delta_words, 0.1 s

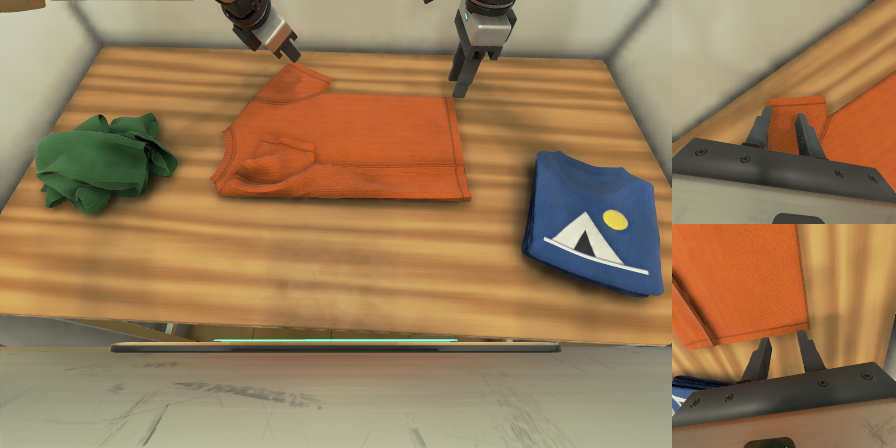R 218 375 475, -1 100 -7, 4 7 100, 37. L -94 368 564, 27 82 50, 65 22 -73, 34. Base. Head 0 63. Camera 1244, 0 89 45, 100 0 0

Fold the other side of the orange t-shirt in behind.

R right 1 down 11 away 8 tipaway 1 L down 8 away 11 tipnear 1 ccw 5 tipright 5 B500500500
